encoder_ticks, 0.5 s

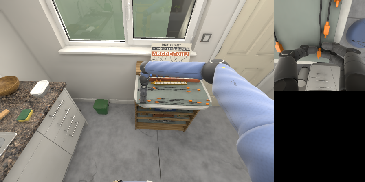R joints 76 18 -102 74 -70 -8 -34, 832 -43 854, 0 1 -100, -100 1 0, 10, tips 0 -17 159, 15 16 160, -15 15 160. Torso joints 897. Base. Camera 138 -3 1712, 68 2 -73, 2 -100 0
2913,2252,883,2885,1254,1955,1665,10,0,-17,159,15,16,160,-15,15,160,897,0,0,2048

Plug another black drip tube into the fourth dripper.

2912,2252,883,2884,1255,1954,1664,9,0,-18,159,15,8,160,-15,16,160,896,0,0,2048
